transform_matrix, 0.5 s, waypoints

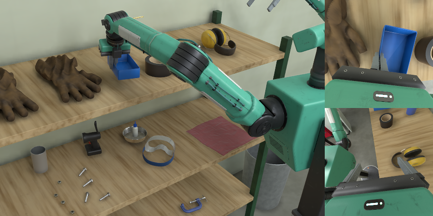R 523 -49 1626, -18 71 -68, 98 18 -7, 110. L 483 646 1457, 34 -1 -94, -5 -100 -1, 2. Camera -849 1052 2085, 78 -37 -51, -40 -91 4
right matrix: -0.076 0.981 -0.177 0.523 0.678 0.181 0.713 -0.049 0.731 -0.066 -0.679 1.626; gripper: 0.110
left matrix: 0.939 -0.048 0.341 0.483 -0.048 -0.999 -0.007 0.646 0.341 -0.010 -0.940 1.457; gripper: 0.002

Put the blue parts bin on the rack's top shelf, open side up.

right matrix: -0.077 0.981 -0.176 0.523 0.677 0.181 0.713 -0.049 0.732 -0.064 -0.679 1.626
left matrix: 0.939 -0.048 0.341 0.483 -0.048 -0.999 -0.008 0.647 0.341 -0.008 -0.940 1.421; gripper: 0.004
